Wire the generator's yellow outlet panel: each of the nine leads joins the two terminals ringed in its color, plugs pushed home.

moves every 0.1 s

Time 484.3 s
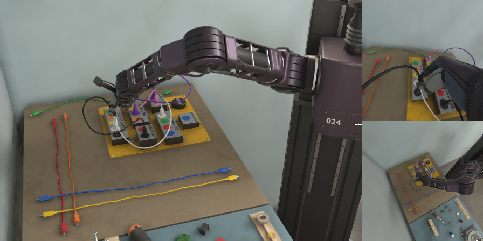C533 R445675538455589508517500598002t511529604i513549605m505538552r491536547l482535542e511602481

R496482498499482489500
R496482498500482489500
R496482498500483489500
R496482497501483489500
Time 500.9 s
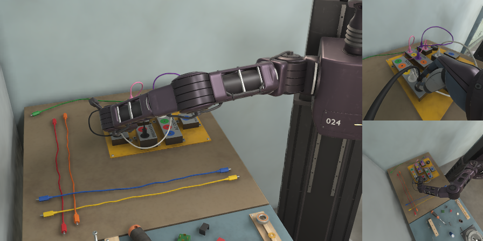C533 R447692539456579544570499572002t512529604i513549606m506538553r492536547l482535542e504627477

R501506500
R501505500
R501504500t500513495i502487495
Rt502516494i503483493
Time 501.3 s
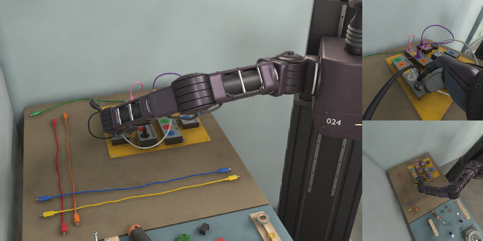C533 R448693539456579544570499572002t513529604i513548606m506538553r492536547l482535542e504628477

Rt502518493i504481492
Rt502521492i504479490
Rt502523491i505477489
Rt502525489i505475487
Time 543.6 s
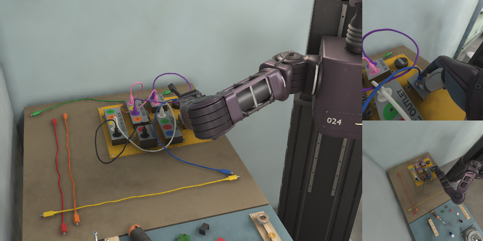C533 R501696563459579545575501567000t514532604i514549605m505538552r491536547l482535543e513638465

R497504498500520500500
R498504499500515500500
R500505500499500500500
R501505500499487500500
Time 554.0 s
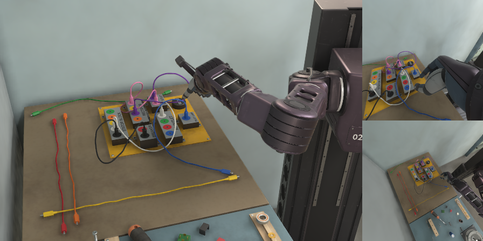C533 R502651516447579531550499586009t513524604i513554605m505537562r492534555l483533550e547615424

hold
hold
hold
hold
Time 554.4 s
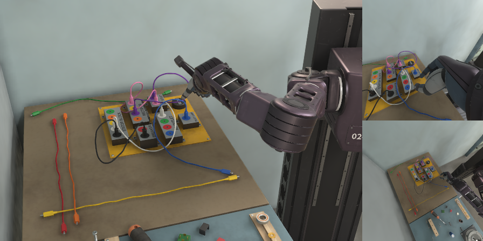C533 R501651518448579531550500586009t513524604i513554605m505537562r492534555l483533550e547615424

hold
hold
hold
R502500500499500499500
R504501499498500497500
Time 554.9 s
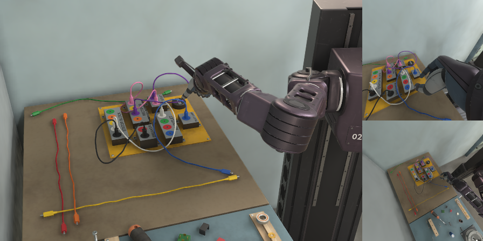C533 R502651517448580531550500586009t513524604i513554605m505537562r492534555l483533550e547615424

R506502497496499493500
R508504495494498489500
R510505494492498486500
R511506494491498484500
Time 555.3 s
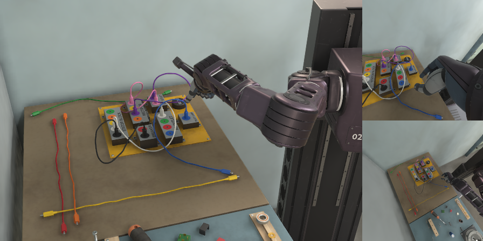C533 R504652515456586525549500587009t513524604i513554605m505537562r492534555l483533550e547612425

R511506494491498483500
R511507493491498483500e494486508
R511507493491497483500
R512507493491497483500
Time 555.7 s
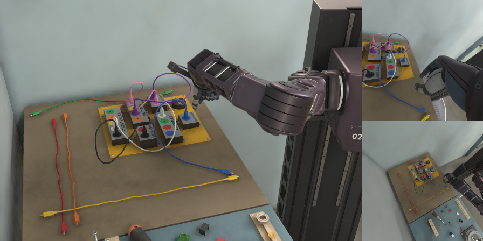C533 R509656512478597512546500589009t513524604i513554605m505537562r492534555l483533550e545607428

R512508493492498482500
R511508493492498482500
R511508493492498482500
R511508492492498482500
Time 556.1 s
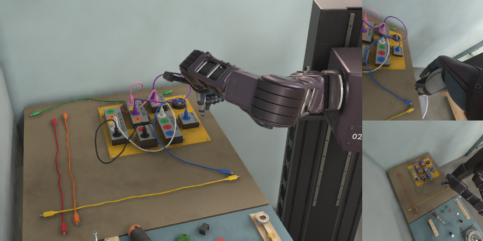C533 R514659509502600501543499590009t513524604i513554605m505537562r492534555l483533550e541605431

R512509493492498482500e487507504
R511511493492498483500
R510516494492498483500
R508522494492498482500
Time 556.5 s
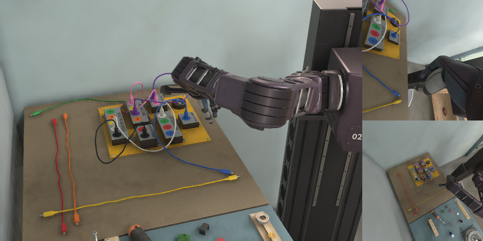C533 R518662506523597492541498591009t513524604i513554605m505537562r492534555l483533550e536607433

R508528495493498482500
R507531495493498482500
R507533495493498482500e478513512
R507534495493498482500e476514515
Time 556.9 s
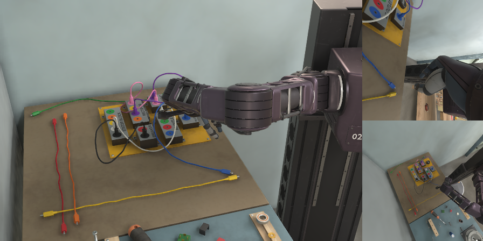C533 R522673504546587484537497593009t513524604i513554605m505537562r492534555l483533550e529612436

R507534495493498483500
R507534496493499483500
R507532495494499484500
R506528496495499486500
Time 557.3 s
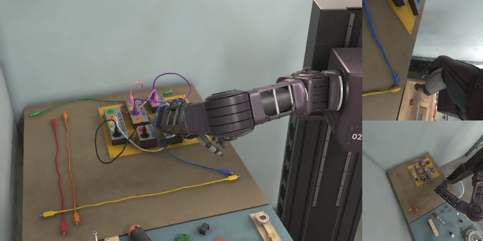C533 R525687501568570477535497594009t513524604i513554605m505537562r492534555l483533550e520620442

R505519497496499490500
R504512498497499494500
Re495501506
R501502500
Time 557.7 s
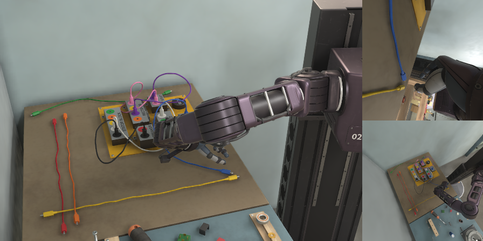C533 R526693500575562475533497594009t513524604i513554605m505537562r492534555l483533550e517624444

R500500500500500500500
hold
R501499500
hold
R501500500
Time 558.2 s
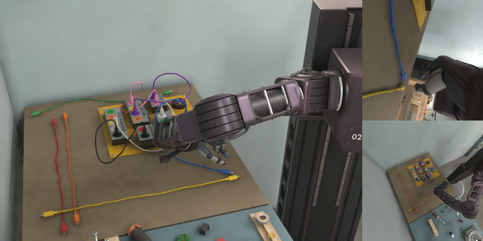C533 R526693500575561475533497594009t513524604i513554605m505537562r492534555l483533550e516623445

R501505500500501500500
R501510500
R502518500500502500500
R502523500
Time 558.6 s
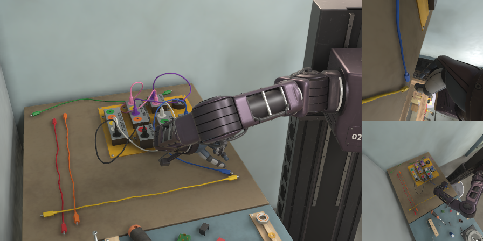C533 R526697500575561475534497594009t513524604i513554605m505537562r492534555l483533550e515626446

R501523500
R501517500500501501500
R501510500
R501505500
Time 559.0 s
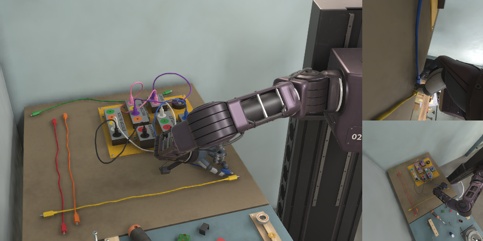C533 R527704500574561473536497593009t513524604i513554605m505537562r492534555l483533550e513630448

hold
R501501500
hold
Rt501500501
R501500500
Rt501504500i500496500
R501501500t501505500
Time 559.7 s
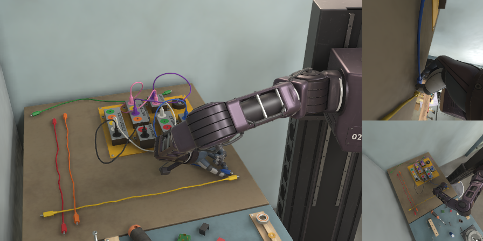C533 R526704500574562473536498593008t511524605i513553605m505537562r492534555l483533550e513630448

R501502500t501506500i500495500
Rt501505500i501494500
Rt501500500i500495500
R501502499500500500500t502511496i502489496m500500499l500500499
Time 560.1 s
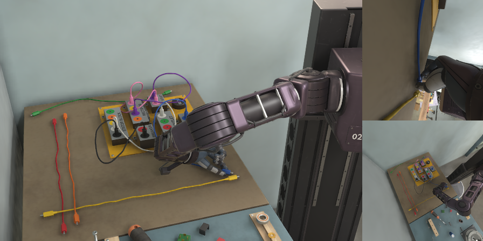C533 R526704501574562474536497593004t511527605i513551606m505537562r492534555l483533550e513631448

Rt503522491i504479490m500500497r500500497l500500498
Rt505530486i506472484
Rt504527487i506471484m500500497l500500498
Rm500500497r500500498l500500498
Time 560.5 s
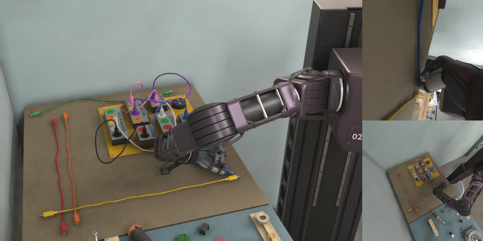C533 R527704501575561474536497593000t512531604i513550605m505537559r492534553l482533548e513631448

Rr500500498
Rm500500497r500500498l501500498
hold
Rt504525488i506472485m500500498r500500498l500501498
R501499498t504524489i506473486m500500498r500500498
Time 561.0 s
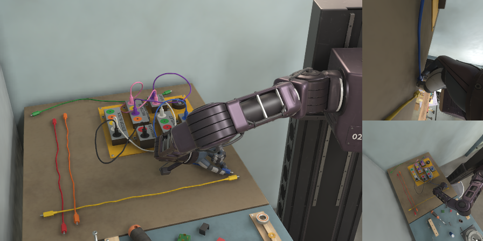C533 R527704501575561474536497593000t512531604i513550605m506537556r492534550l483533546e513631448

R500494499500500501500e500493501
R500485500500500502500t503523489i505474487m500501498r500501499l500501498
R499476503502501505500t502517494i504481492r500501499
R498468505503502509500t500510497i502488496
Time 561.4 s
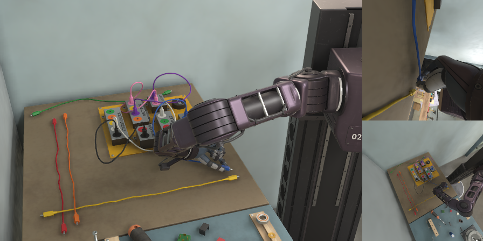C533 R526700501573564474536497593001t513531604i513550605m506538553r492534548l482535543e514627447

R495464507505503513500r500501499
R493462509506504516500e515477489
R492462511507505517500t501514495i503486495e514478491
R492462511508505518500t501517493i503484493r499501499e514480493
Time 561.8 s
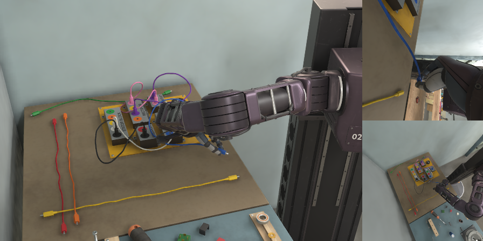C533 R523686504557579476541498591002t513529605i514549605m506538553r492535547l482535543e520618442

R492463511509504518500t501519492i503482492
R492463510509504518500t502521491i503479490
R492463511509505517500t502524490i504478489
R492464511509505517500t503525489i505477488e511490495
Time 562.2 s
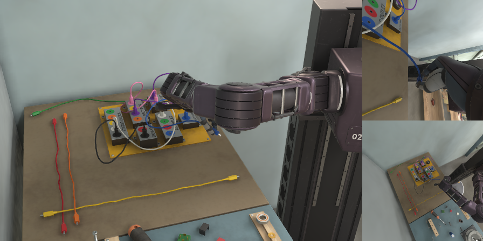C533 R518672509535592483548498588001t512530604i513548605m506538553r491536547l482535543e526613438

R491467512510505517500e510492495
R489472514510504517500
R487477516510505517500
R485482517510505517500t503522491i504481491
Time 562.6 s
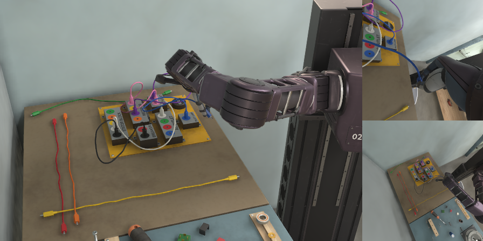C533 R513661514512599494553499585001t512529604i513548605m506538553r491536547l482535543e529610437

R484485518511505517500t501515495i502488496
R483487519511505517500t501512496i502490497
R483489519512505516500
R483492519512505516500t501511496e494508502
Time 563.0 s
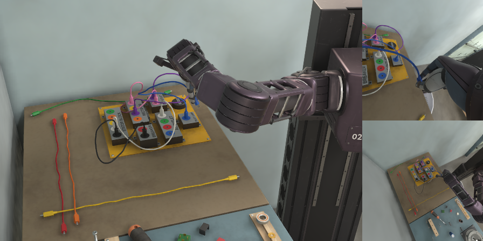C533 R506656522490599508559500580002t512530604i514550606m506538553r491536547l482535543e527613438

R484497518511504515500
R485508517511504514500
R486520517511504513500
R486531515510504513500
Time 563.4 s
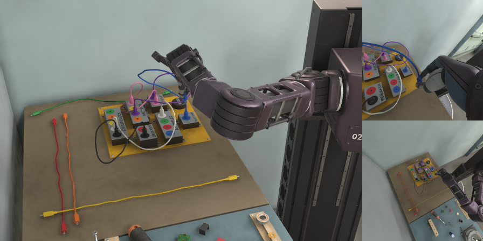C533 R500657528474594522563499577002t512529604i514549606m506538553r491536547l482535543e524618438

R487537515509504512500t502514495i502486494
R487539514509504511500t502516494i502484493e490524504
R487540514510504511500t502519493i503482492
R488537513509503510500t502521491i503480491
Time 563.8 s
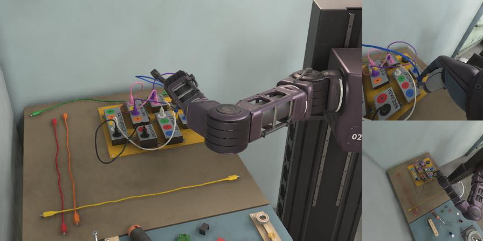C533 R493673535461584537568500573001t512529604i513549605m506538553r491536547l482535543e520628439

R490532511508503509500t503524490i504478490
R494523508506502506500t503525489i504477488
R497514505504501504500t504524489
R499506502t504521491i503480490
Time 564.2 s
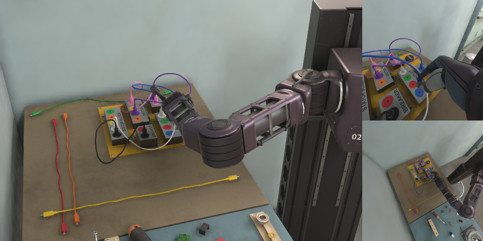C533 R489683539455577545570499571001t511530604i515548605m506538553r491536547l482535543e518637441

Rt504514495i501487495
Rt503511496i501490496
hold
hold
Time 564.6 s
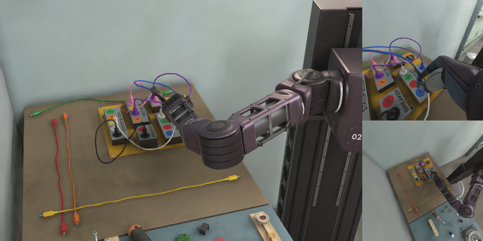C533 R489683539454576546570500571002t512529604i514549605m506538553r491536547l482535543e518638441

hold
hold
hold
R501499500
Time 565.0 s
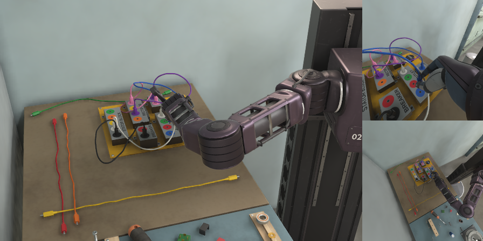C533 R489683539454577545570500571002t512529604i514549605m506538553r491536547l482535543e518638441

hold
hold
R501504499499500500500t502515495i502486495
R501509499t502516494i502485494
R501515499498500500500
